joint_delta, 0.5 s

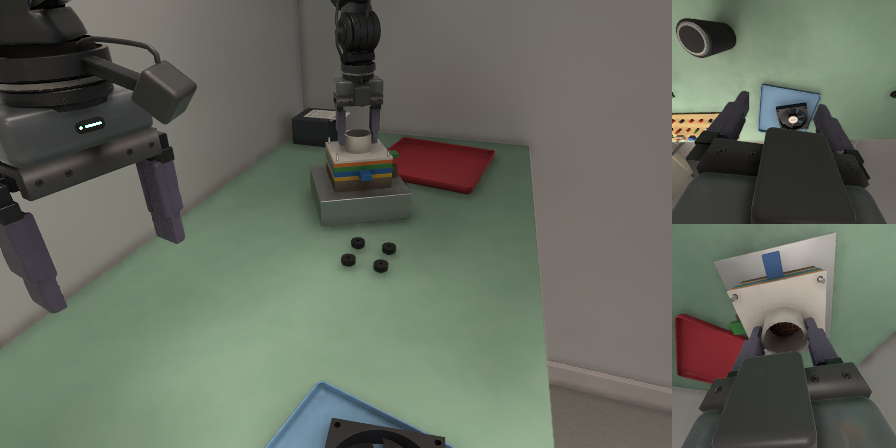R joints 77 48 -108 109 -66 -17 17, 392 -241 159, 0 0 -100, 75 66 0, 60. L joints -58 87 42 139 -80 -14 135, 251 390 269, 0 0 -100, 0 -100 0, 94. Torso joints 745. Base. Camera -49 531 453, 47 -73 -50, -84 -54 -2

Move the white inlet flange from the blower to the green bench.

R509505506512487506509488 B500500500
